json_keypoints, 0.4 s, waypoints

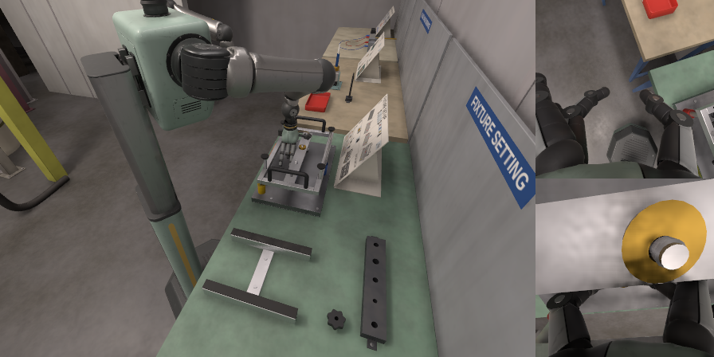R 501 -35 35, 3 -5 -100, -81 -59 1, 25, tips 0 -25 128, 23 90 139, 0 18 129, -23 94 136. L 528 337 243, 57 14 -81, 26 -96 2, 44, tips 0 31 145, 23 -102 129, 0 -30 147, -23 -100 132. Base. Camera -150 -821 772, 41 63 -66, 83 -56 -2
{"right": {"points": [497.3, -29.1, 155.0, 518.9, -21.7, 35.0, 482.2, -48.3, 35.3], "thumb": [0.0, -25.3, 128.3], "index": [23.0, 90.1, 139.2], "middle": [0.0, 17.7, 129.1], "ring": [-23.0, 93.9, 136.2]}, "left": {"points": [459.8, 320.3, 339.9, 536.4, 306.3, 243.2, 519.6, 367.7, 242.0], "thumb": [0.0, 31.5, 145.2], "index": [23.0, -102.4, 129.1], "middle": [0.0, -29.9, 147.1], "ring": [-23.0, -99.6, 131.8]}, "base": [0.0, 0.0, 0.000]}

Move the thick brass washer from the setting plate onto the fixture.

{"right": {"points": [496.2, -27.9, 183.1, 511.8, -24.9, 63.2, 487.6, -42.4, 63.4], "thumb": [0.0, -17.3, 126.3], "index": [23.0, 89.9, 139.5], "middle": [0.0, 8.7, 126.1], "ring": [-23.0, 84.9, 142.5]}, "left": {"points": [459.5, 320.3, 340.0, 536.1, 306.4, 243.3, 519.3, 367.7, 242.0], "thumb": [0.0, 31.2, 145.2], "index": [23.0, -102.1, 129.3], "middle": [0.0, -29.7, 147.1], "ring": [-23.0, -104.0, 127.6]}, "base": [0.0, 0.2, 0.000]}
